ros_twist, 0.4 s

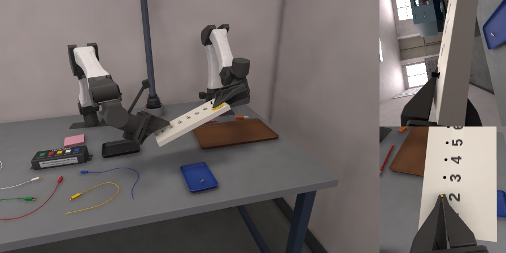R 430 51 144, -19 82 -55, 91 35 21, 4. L 438 219 182, 87 -48 -11, 7 35 -93, 16. Camera 1145 51 469, -89 10 -44, 13 99 -4

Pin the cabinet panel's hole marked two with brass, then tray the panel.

right_twist: {linear: {x: -0.001, y: 0.002, z: -0.007}, angular: {x: 0.01, y: 0.00, z: 0.00}}
right_gripper: {position: 0.000}
left_twist: {linear: {x: -0.002, y: -0.001, z: 0.004}, angular: {x: 0.00, y: -0.01, z: -0.01}}
left_gripper: {position: 0.006}
